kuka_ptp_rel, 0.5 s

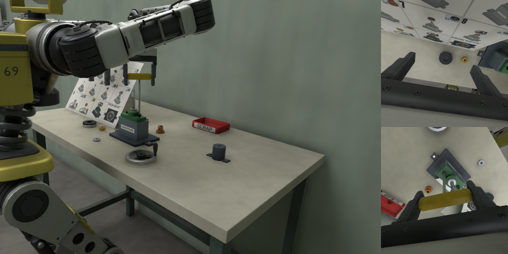R joints 111 21 -95 107 -70 87 26, 360 -24 222, 0 0 -100, -85 52 0, 83. L joints 107 65 -98 119 100 -92 54, 374 260 185, 0 0 -100, 0 -100 0, 110. Torso joints 364. Base. Camera -297 -838 388, 72 62 -30, 66 -74 6

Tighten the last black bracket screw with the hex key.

R: PTP_REL {A1 5.26, A2 -0.93, A3 -5.78, A4 -0.45, A5 4.15, A6 -4.98, A7 56.72}
R: GRIP(73.5)
L: GRIP(110.0)
